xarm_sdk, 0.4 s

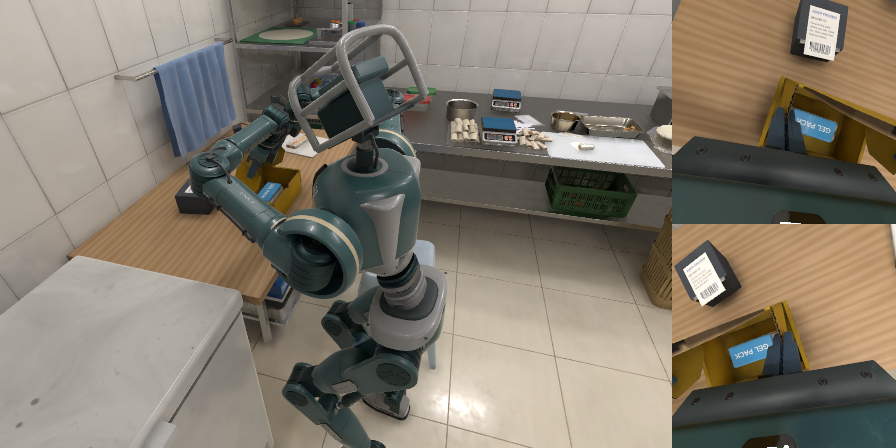R 474 -338 184, 49 4 -87, 0 -100 -4, 2. L 449 -137 182, 48 8 -87, 25 -97 5, 2. Base. Camera -225 709 753, 34 -73 -59, -91 -41 -2
right.set_servo_cartesian([474.4, -337.7, 184.0, -177.1, -29.3, -1.4])
right.set_gripper_position(15)
left.set_servo_cartesian([448.8, -137.4, 181.7, 177.0, -28.8, 16.0])
left.set_gripper_position(17)
base.move(0.0, 0.0, 0.0)

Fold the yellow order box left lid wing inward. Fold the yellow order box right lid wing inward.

right.set_servo_cartesian([451.5, -343.4, 155.6, -175.1, -45.8, -1.4])
right.set_gripper_position(4)
left.set_servo_cartesian([423.1, -140.3, 152.4, 174.7, -45.1, 15.9])
left.set_gripper_position(3)
